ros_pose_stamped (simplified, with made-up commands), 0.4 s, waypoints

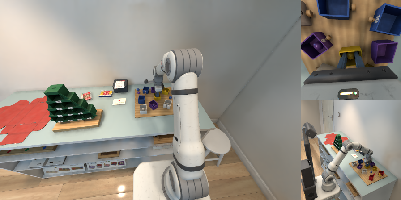R 621 29 30, 0 0 -100, 100 1 0, 25. Base. Camera 6 142 584, 72 -7 -69, -9 -100 0
pose: {position: {x: 0.6206, y: 0.0285, z: 0.0299}, orientation: {x: -0.702, y: -0.712, z: -0.001, w: 0.002}}
gripper: {position: 0.0247}
base: {forward: 0.0000, left: 0.0000, turn_left: 0.000}

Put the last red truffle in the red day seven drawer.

pose: {position: {x: 0.6210, y: 0.0286, z: 0.0334}, orientation: {x: -0.702, y: -0.712, z: -0.001, w: 0.002}}
gripper: {position: 0.0397}
